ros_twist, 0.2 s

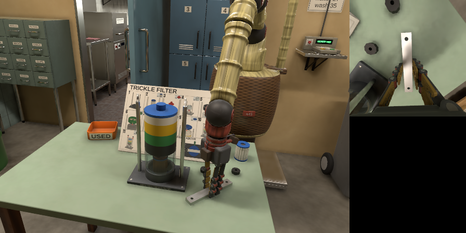R 662 -222 22, 0 0 -100, 80 60 0, 27. Camera 1337 -331 572, -92 -3 -40, -5 100 4

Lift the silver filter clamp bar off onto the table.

twist: {linear: {x: 0.002, y: 0.002, z: 0.000}, angular: {x: 0.00, y: 0.00, z: 0.00}}
gripper: {position: 0.067}
